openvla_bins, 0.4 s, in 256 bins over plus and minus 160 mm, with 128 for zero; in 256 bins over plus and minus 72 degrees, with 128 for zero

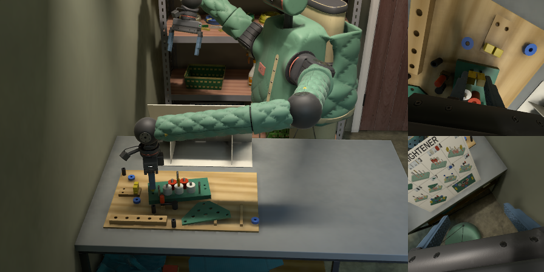R -84 -347 2091, -16 98 14, -91 -20 35, 110. L -178 160 1783, 2 85 53, -12 -53 84, 33. Base. Camera 1140, -2 -85 -53

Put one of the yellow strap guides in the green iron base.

128 128 128 128 128 128 255 128 131 131 128 127 127 66 128 128 128
